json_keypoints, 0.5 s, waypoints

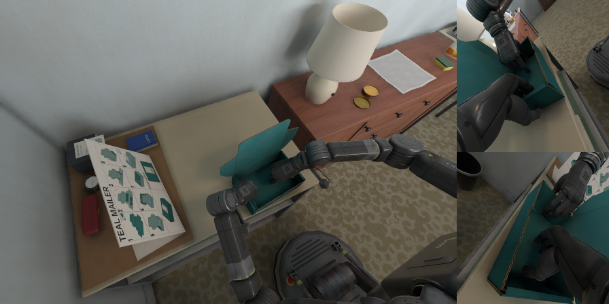R 496 158 821, 17 -12 -98, 10 99 -11, 32, tips 15 13 124, 15 77 125, 6 44 74, -10 40 66, -22 39 59. L 483 324 833, 11 -7 -99, -14 99 -9, 30, tips 15 -26 124, 22 -71 126, 4 -72 126, -12 -72 121, -28 -73 110. Base. Camera 309 523 1629, 43 -25 -87, -46 -89 4
{"right": {"points": [476.5, 172.5, 938.3, 493.8, 132.0, 823.7, 499.1, 183.3, 818.1], "thumb": [14.6, 13.5, 124.5], "index": [15.4, 77.1, 124.9], "middle": [6.2, 43.6, 74.1], "ring": [-10.2, 39.8, 65.8], "little": [-21.6, 39.3, 59.4]}, "left": {"points": [470.5, 332.8, 951.9, 480.0, 349.0, 830.8, 486.9, 299.5, 835.1], "thumb": [15.0, -26.1, 123.5], "index": [21.6, -70.5, 125.5], "middle": [4.5, -71.9, 125.7], "ring": [-12.1, -72.0, 121.5], "little": [-27.6, -72.9, 109.7]}, "base": [0.0, 0.0, 0.000]}

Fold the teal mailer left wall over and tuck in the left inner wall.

{"right": {"points": [477.5, 170.9, 928.0, 493.7, 127.1, 814.5, 499.0, 177.4, 807.4], "thumb": [14.3, 12.5, 124.5], "index": [16.1, 76.4, 125.5], "middle": [6.2, 43.6, 74.4], "ring": [-10.3, 39.9, 65.5], "little": [-21.1, 39.4, 59.3]}, "left": {"points": [472.0, 321.9, 945.0, 480.4, 349.7, 825.7, 487.8, 297.4, 825.6], "thumb": [14.7, -25.6, 124.4], "index": [20.6, -71.0, 125.5], "middle": [3.8, -72.7, 124.8], "ring": [-13.2, -72.4, 121.6], "little": [-27.7, -70.2, 109.6]}}
